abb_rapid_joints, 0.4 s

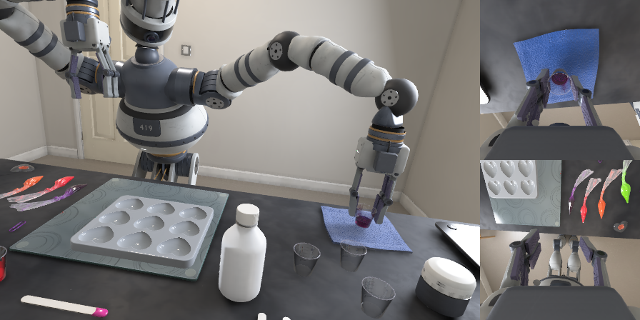R joints 153 22 92 103 123 89 -96, 341 -8 220, 10 13 -99, 2 -99 -13, 71. L joints 155 39 -33 51 5 -69 -57, 393 618 47, 0 0 -100, -10 -100 0, 37. Torso joints 360. Camera 951 395 307, -94 -9 -32, -12 99 9
T_ROB_R: MoveAbsJ [152.6,21.6,92.4,103.5,122.7,88.6,-96.1], vmax, fine, tool0;
T_ROB_R: g_MoveTo 71.3;
T_ROB_L: MoveAbsJ [155.5,39.1,-33.4,51.4,4.6,-69.2,-56.8], vmax, fine, tool0;
T_ROB_L: g_MoveTo 36.8;
Set_torso [360.4];

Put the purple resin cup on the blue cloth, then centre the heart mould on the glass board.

T_ROB_L: MoveAbsJ [154.8,39.4,-33.0,51.6,4.6,-68.4,-56.9], vmax, fine, tool0;
T_ROB_L: g_MoveTo 61.9;
